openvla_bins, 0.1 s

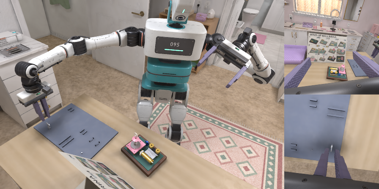R -469 106 881, -5 78 62, -57 49 -66, 18. L 286 -84 722, -69 62 -36, -72 -64 27, 128. Base. Camera 1562, 6 -78 -62

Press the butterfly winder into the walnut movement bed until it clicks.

128 128 128 128 128 128 35 128 128 128 128 128 128 255 128 128 128
